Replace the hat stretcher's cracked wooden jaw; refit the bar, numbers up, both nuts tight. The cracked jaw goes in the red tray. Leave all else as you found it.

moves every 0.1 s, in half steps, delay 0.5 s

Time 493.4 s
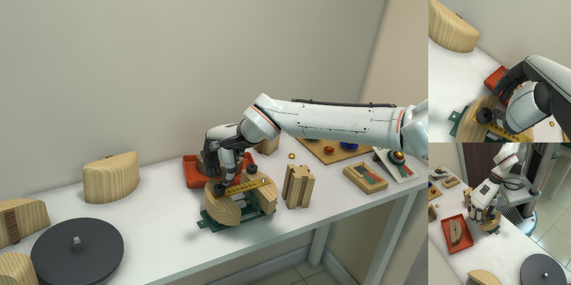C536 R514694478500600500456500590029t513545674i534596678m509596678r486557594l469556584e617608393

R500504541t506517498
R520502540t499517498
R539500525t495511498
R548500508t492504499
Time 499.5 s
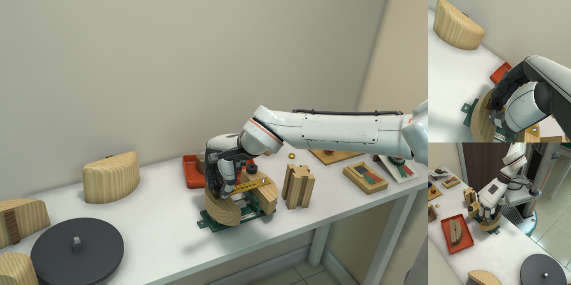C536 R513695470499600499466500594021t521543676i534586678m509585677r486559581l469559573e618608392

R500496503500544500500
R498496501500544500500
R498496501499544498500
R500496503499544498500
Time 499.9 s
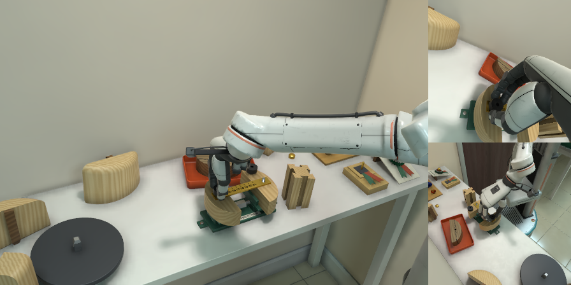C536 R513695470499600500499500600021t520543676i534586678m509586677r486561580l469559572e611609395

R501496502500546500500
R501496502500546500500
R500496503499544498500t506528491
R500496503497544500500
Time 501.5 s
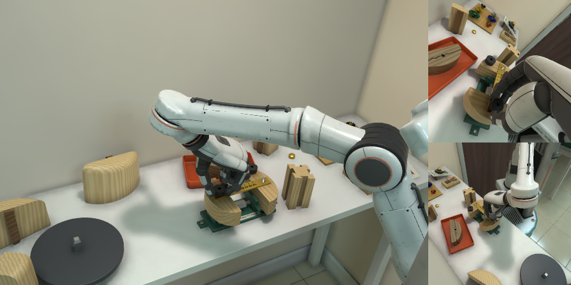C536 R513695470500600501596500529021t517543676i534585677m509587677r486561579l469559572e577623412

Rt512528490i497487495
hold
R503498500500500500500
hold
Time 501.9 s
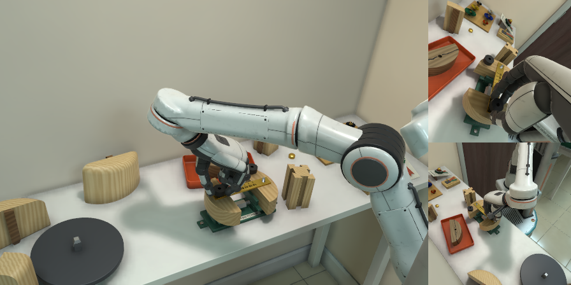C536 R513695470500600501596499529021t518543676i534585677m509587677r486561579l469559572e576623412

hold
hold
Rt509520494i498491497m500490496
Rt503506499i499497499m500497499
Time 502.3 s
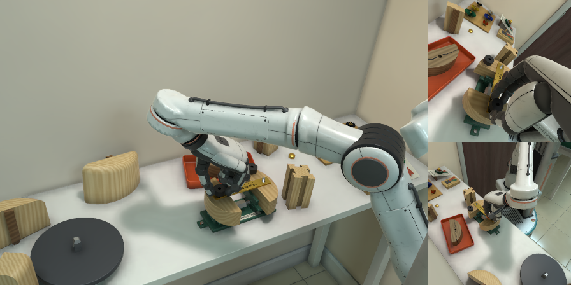C536 R513695470501600501596499529021t519543676i534585677m509586677r486561579l469559572e576623412

Rt500499500i500501500m500501500
Rt500499500i500502500m500501500
Rt501499500i500502500m500502500
Rt501499500i500502500m500502500
Rt501497500i500503500m500504500
Rm500503500r501500500l499500500
hold
Rt502501500i500503500m500502500r501496504l501498505
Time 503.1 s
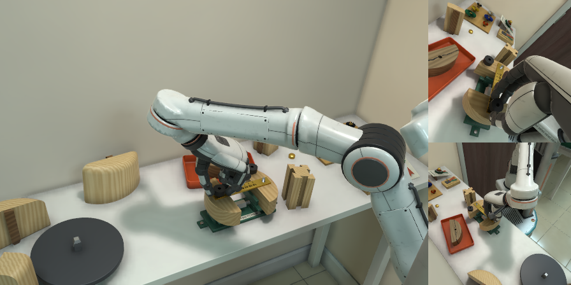C536 R513695470501600501596499529026t518540676i534588678m509589678r486561579l469559572e576623412

R502494499r500496506l501498504
R503478500498498501500r499498509l502498508
R505466506498494501500t501497500i499504500m500504500r499499506l501499503
R512470511498480501500l501500502
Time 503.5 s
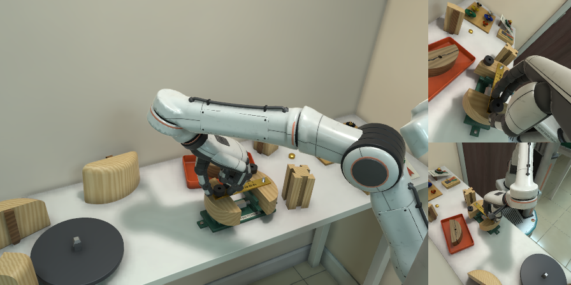C536 R513695470501600501596499529032t518538676i534590678m509592678r487561579l468559572e576623412

R518484516500468500500r500500503l500500502
R519492518500462500500r500500503
R519496518500460500500r500500503l500500502
R519498518500462500500r500500503l500500502
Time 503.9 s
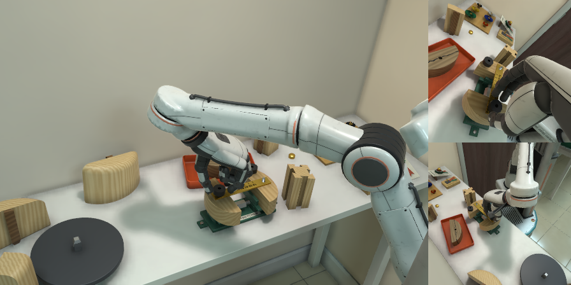C536 R513691471500600500595500531034t520538676i534594678m509594678r486558588l469557579e577622412

R521496519501462502500t501500501
R521498519503462500500l501500502
R521498519503462500500l501499501
R519498518500462500500l501499501
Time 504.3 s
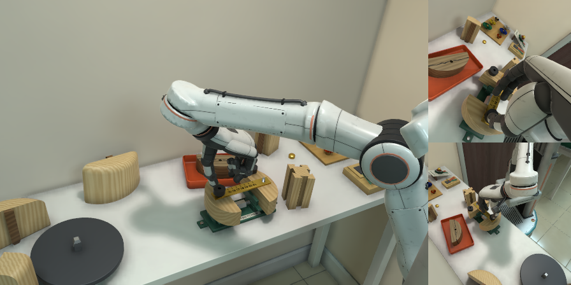C536 R517689475500600499583500555040t521536676i533596678m509597678r486557592l469557581e585617408

R521496519500460500500l500499501
R521496519503460500500
R521498519501462502500
R521498516501462502500
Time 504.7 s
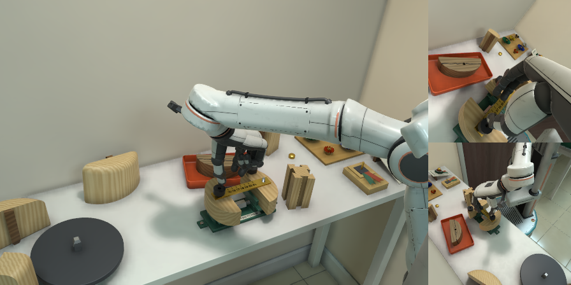C536 R521689479500600500564500577040t521536677i533596678m509597678r486557594l470556584e595613404

R521498519501462502500
R521498519501462502500
R521498519501462502500
R522498518501462502500
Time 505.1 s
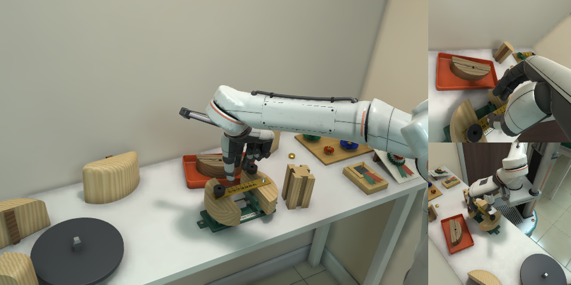C536 R525689483500600499539501592040t521536677i533596678m509597678r486557594l469555584e605610400

R522498518501462502500
R522498521503462500500
R521498519501462502500
R521498519501462502500
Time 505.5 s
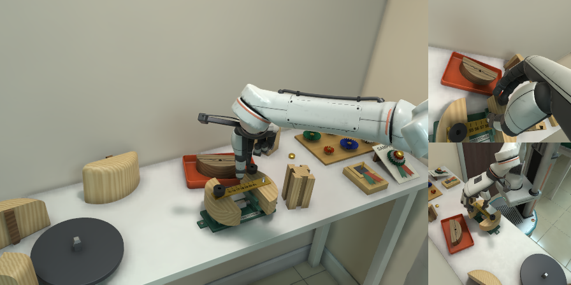C536 R528689487500600499510501599040t521536677i533596678m509597678r486557594l469555584e614609396

R521498519500464500500
R519498518500466500500
R517498515501472502500
R512498508501484502500
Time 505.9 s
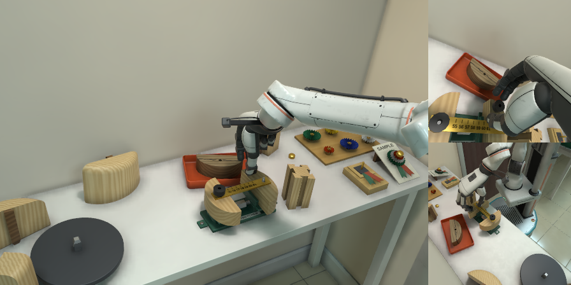C536 R532689492500600500481501598040t521536677i533596678m509597678r486557594l469555584e620608392

hold
R502498499
hold
R502502499
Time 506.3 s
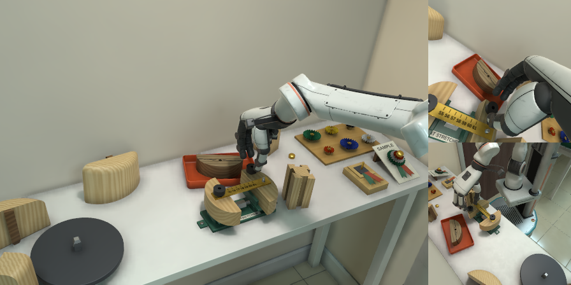C536 R536689495501600500457500590040t521536677i533596678m509597678r486557594l469555584e621608390

R500514497
R499526496
R499530496
R502526496
R503516497
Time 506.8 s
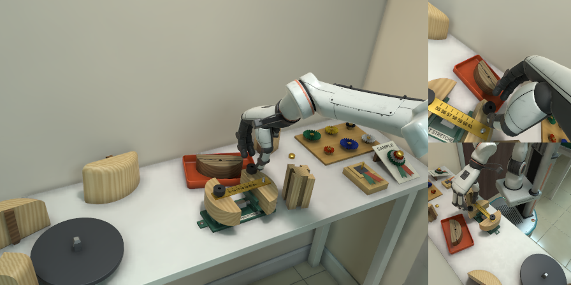C536 R536689496500600500455500589040t521536677i533596678m509597678r486557594l469555584e621608390

R502504499
hold
Rt500504500i500498501m500497500
Rt500505500i500497500m500495500
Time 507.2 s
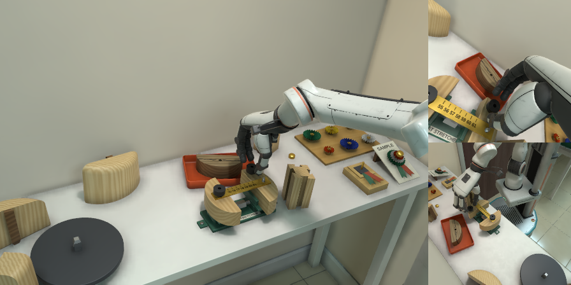C536 R536695495500600500455500589040t521536677i533596678m509597678r486557594l469555584e621608391

Rt500506500i500496500
Rt500506500i500495500m500495500
Rt500505500m500495500
Rt500505500i500495500m500495500
Rt500500499i500495500m500500499
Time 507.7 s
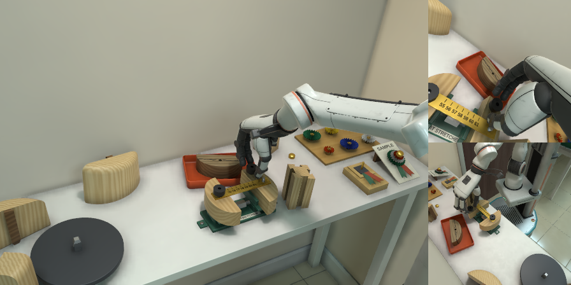C536 R536696495500600500455500589038t521537677i533596678m509596678r486557594l469555584e621608391

Rt500502499i500499499m500499499
Rt501512497i500497499m500495498r500500498l501500498
Rt502520495i499493498m500491498r500500496l501501496
R502496499t502517495r500500496
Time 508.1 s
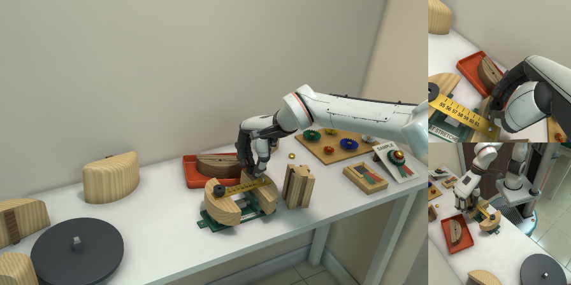C536 R536696495500600500455500589026t521543677i533590678m509590678r486557594l469555584e621608391

R502484499t501515496r500500496l501501496
R503470497m499491496r500500496l501501497
R510460490t501515496i498492497r499500496l501501497
R518462478t502516495r499501496l500501497
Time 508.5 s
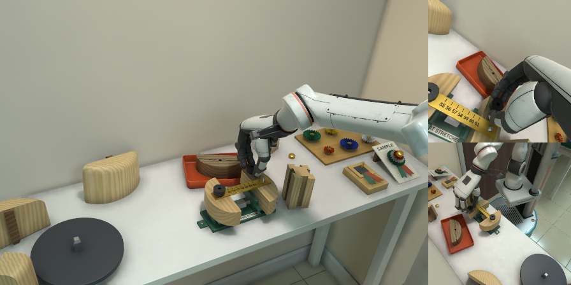C536 R536696495500600500455500589023t521545677i534589678m509589678r486557593l470555583e621608391

R530478460t502517495r500501496l500501497
R535496454
R528506462498500501500t502519494i499491497m500491496r500501496l500501497
R518510478t502521494i499490497m500490496
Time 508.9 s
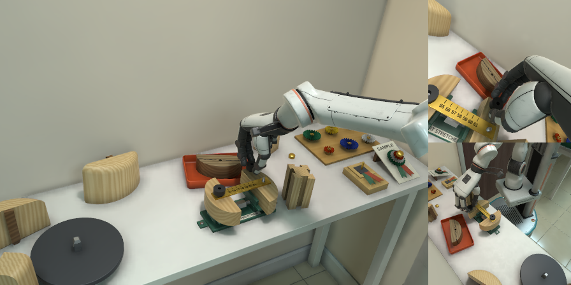C536 R536692495500600500455500589022t521545676i534589678m509589678r486557587l470557578e622608389

R508508491t502522493m500489496r499501497l500501498
Ri498490497r499502498
hold
hold
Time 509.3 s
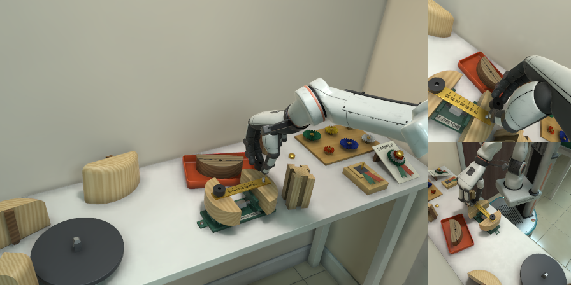C536 R542689487500600501455499589022t521545676i533589678m509589678r486558583l470558575e629609381

R502500499
R502504499
R503506497
R503508497
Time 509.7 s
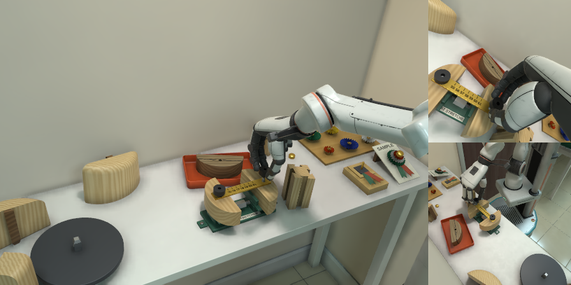C536 R543690485499600500455500590022t521545676i534589678m509589678r486559580l469559573e630610380

R502510499
R500510500
R503510500
R503510500
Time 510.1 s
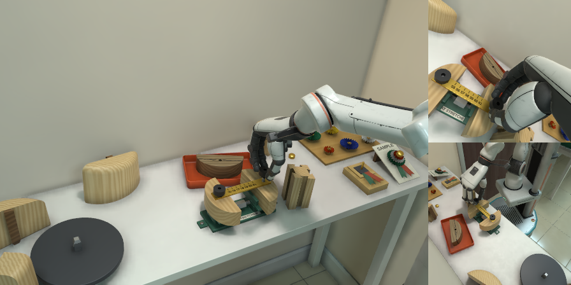C536 R543691484500600500455500589022t521545676i533589678m509589678r486560580l469559572e630610380

R502510499
hold
hold
R502502499500522500500
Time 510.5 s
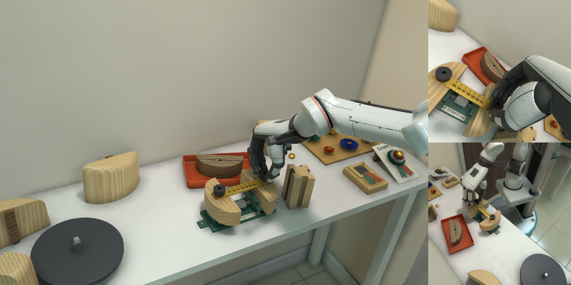C536 R543693484500600500455500589022t521546676i533589678m509589678r486560580l469559572e630610380

R502502499500544500500
R502500499500554500500m499488495r500502499
R502500499499562498500
R502500499499576498500
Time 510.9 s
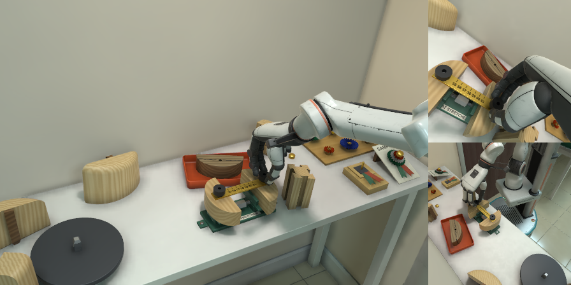C536 R543694484500600500455500590022t521546676i533589678m509589678r486560580l469559572e629610381

R502500499500568500500t501512497i499494498m500493497r499500500
R502500499502536499500t500501500i500499500m500499500r500499500
Rt500499500i500501500m500501500
R503500500499502498500t500499500i500502500m500502500
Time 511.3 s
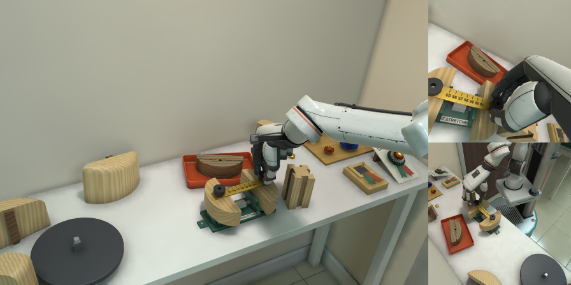C536 R543694484499600500492500600021t521546676i533589678m509589678r486561579l469559572e628609385

Rt500498500i500502500m500502500
Rt500498500i500502500m500503500
Rt500493500i500505500m500505500r500498503l500499502
R502498499t500494500r500497509l501497507
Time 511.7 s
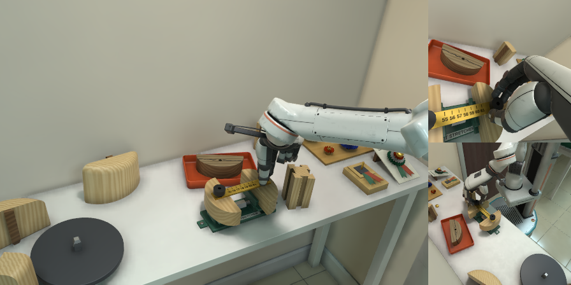C536 R543694484499600501524499597024t521544677i534590678m509590678r486560579l469559572e622608390

Rt500496500l500498505
Rr500499505l502497505
R497498513500492500500r500500503l501498504
R483496537500476500500r500500503l501498504
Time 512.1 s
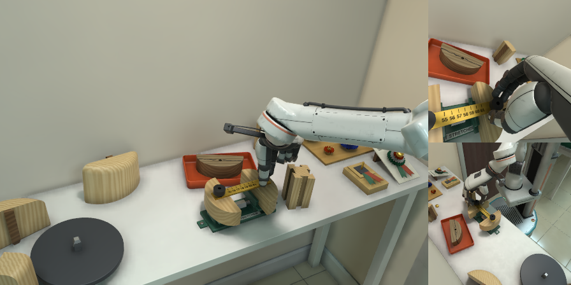C536 R543695484500600500524500597031t521541677i534593678m509594678r486560580l469559573e622608390

R476496553500466500500r500500503
R482496548500462500500r500500503l500500502
R499498540501462502500t499509499r500500503l500501502
R514500530503462500500t496510498
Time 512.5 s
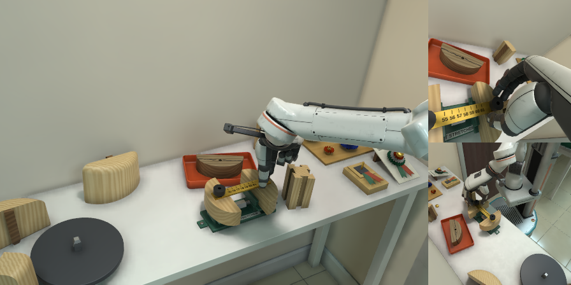C536 R543695485500600500522500598038t521537677i534596678m509596678r486557589l470555580e621608390

R524500517503460500500t492509498
R531500500501460502500t489503499
R529500485501462502500t490496500
R519502469501464502500t493492501
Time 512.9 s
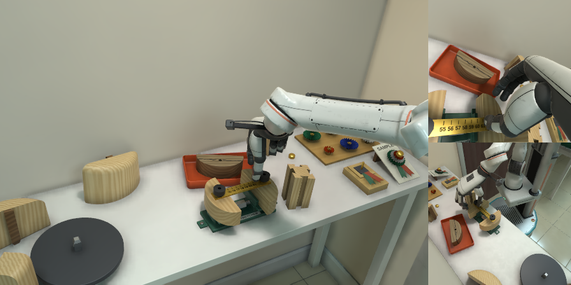C536 R538694495500600499495501600043t528532678i534596678m509596678r486557593l470555584e619608393

R507502461501472502500t497490502
R493502457500486500500t500488503
R478500464t505489503
R462502479t509494502
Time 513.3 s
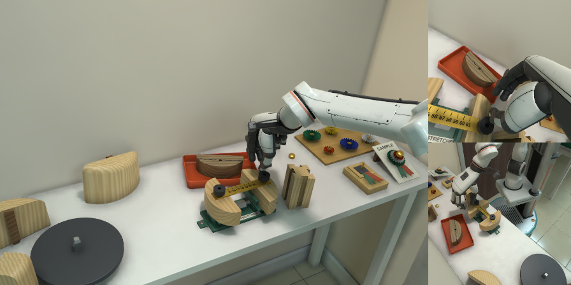C536 R543694496500600500467500595028t520547674i534596678m509596678r486557594l470555584e623608388

R457504501t512500501
R463504525t512507500
R481504541t508513499
R507504546t502516498
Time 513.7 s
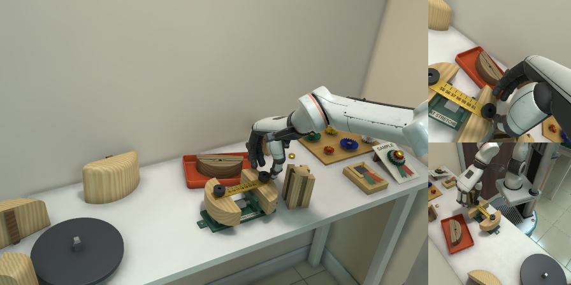C536 R542694489500600501455500589042t510532676i534596678m509596678r486557594l470555584e627609384

R530502537t496514498
R548500518t492509499
R549500491t491502500
R539502469t493497500
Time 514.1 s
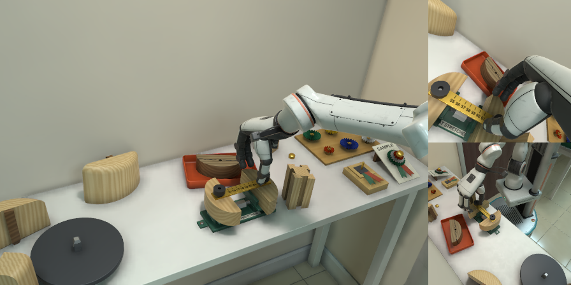C536 R535694492501600500456501590047t528528678i534596678m509596678r486557594l470555584e621608390

R521502452t495493501
R501502440t499490502
R495502455498494501500t503488503
R507502499497482500500t507492502
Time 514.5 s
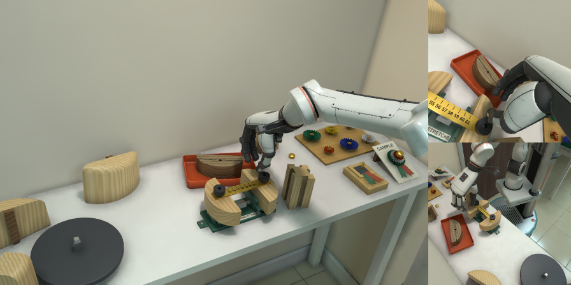C536 R542694497500600500456500590028t524547675i534596678m509596678r486557594l470555584e622608388

R514504527499472498500t506496501
R492500509500468500500t503500500
R466500474498466501500t501502499
R455498454500464500500
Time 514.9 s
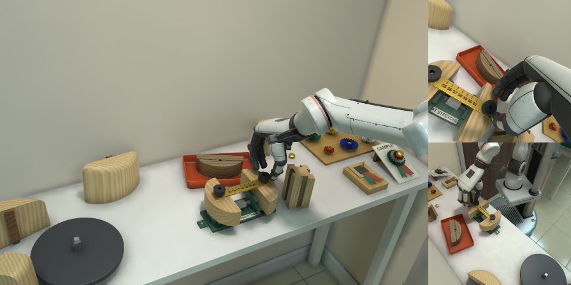C536 R544694487500600501454499589037t516538676i534596678m509596678r486557594l470555584e628609382

R469498461500466500500t503506499
R510498487498468501500t503507499
R541500513497470503500
R534500542498468504500t500500501
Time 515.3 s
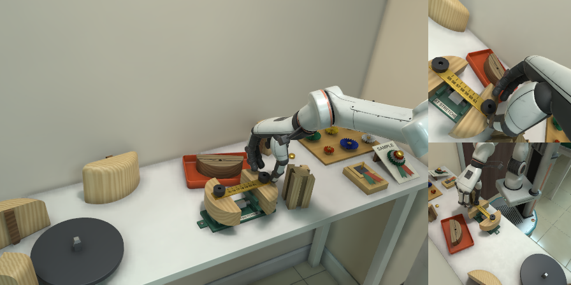C536 R542695488500600500435500576043t519532677i534596678m509596678r486557594l470555584e626609384

R510500554498466501500
R491500518499466498500
R482500468500466500500
R484498439500466500500
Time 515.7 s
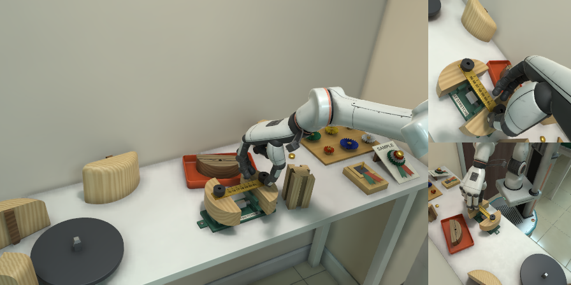C536 R542695485500600500418500557037t522538676i534596678m509596678r486557594l470555584e625609384

R489500439498466501500t504502499
R506500479498466501500t507505499
R526500525500468500500t504504499
R525500531497480500500t500501500
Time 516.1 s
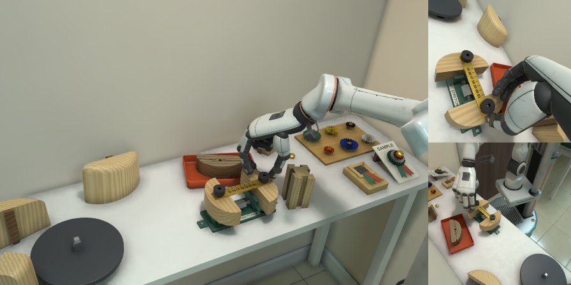C536 R541695488500600500406500534040t517535677i534596678m509596678r486557594l470555584e620608392

hold
Rt498499500
hold
hold
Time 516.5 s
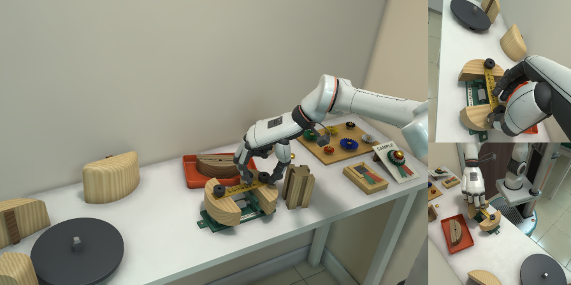C536 R542695484499600501400499509038t523537677i534596678m509596678r486557594l470555584e619608394

hold
Rt500505500i500496500m500495500
hold
Ri500495500m500495500
Rt500504500i500495500m500495500
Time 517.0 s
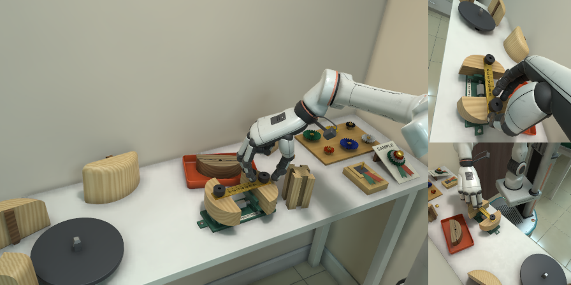C536 R543695485500600500400500506038t521536676i534596678m509596678r486557594l470555584e618609397

Rt500504500i500495500m500495500
Rt500499500i500495500m500495500
Rt500501500i500499500m500499500
Rt501512497i499495498m500496498r500500498l500501499
Rt502524493i498491497m500491496r500500496l501501496
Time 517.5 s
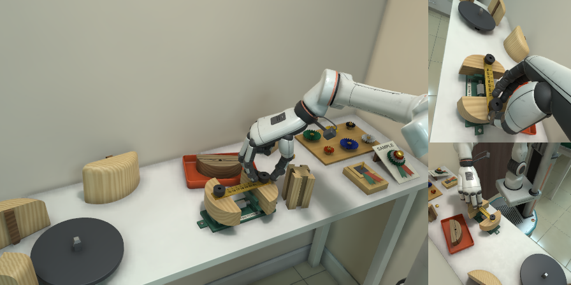C536 R543695485500600500400500507027t521541677i534590678m509590678r486557594l470555584e618609397

Rt503531489i498486495m499487494r500500496
R502498499500510500500t503529490r500500496l501501496
R500498500500528500500t503529490m499487494r500500496l501501497
R500498500500542500500r500500496l501501497
R500498500503546500500r500501496l500501497
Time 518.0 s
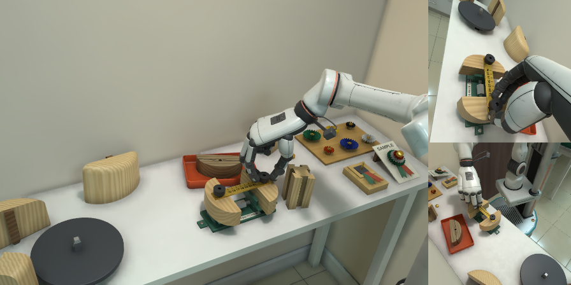C536 R543695485500600500400500507022t521543676i534588678m509586678r486557592l470556583e618609397

R500498500503546500500r500501496l500501497
R500496500503548500500
R501498502503548500500t506529490r499501496l500501497
R501498502503546500500
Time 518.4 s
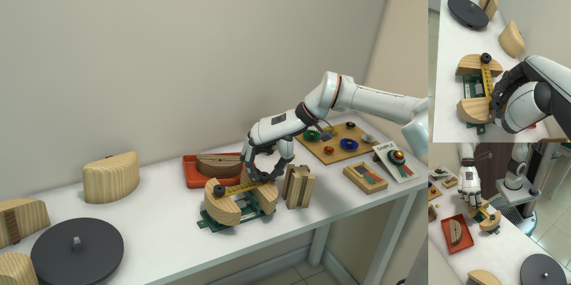C536 R543695485500600499403500524021t520544676i534587677m508586677r486557587l470557578e620608392

R501498502502546499500
R501496502502546499500t508529490r500502498l500501499
R501496502503544500500
R501496502503544500500
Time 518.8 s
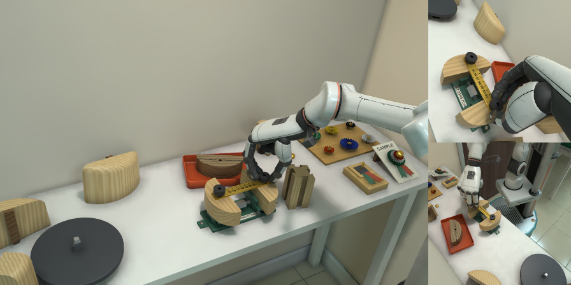C536 R543695485500600499418500557021t518544676i534586677m509587677r486558582l470558575e624609384

R501496502500546500500t511529490m499485494r499502499
R500496503500546500500
R501496504502542499500t514529490
R503496503502532499500
